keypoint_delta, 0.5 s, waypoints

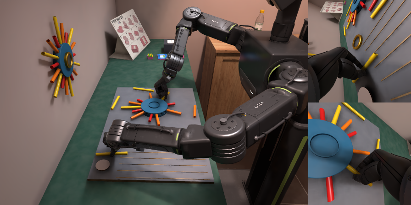R 48 603 975, 23 97 -8, -84 24 48, 3, tips 13 27 105, 14 49 106, 6 37 55, -9 35 50, -18 34 45. L -153 610 597, -34 94 -3, 8 0 -100, 0, tips 13 -31 105, 13 -48 106, 5 -37 57, -8 -33 51, -18 -33 45. Base. Camera 635, 0 55 84, 100 0 0

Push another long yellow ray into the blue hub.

R509478484502502509493503513t500497500i499505500m500500503r500499504l501498503 L523460567513500476502500474t500495499i501508498m500500501r500498499l500499500 B500500500
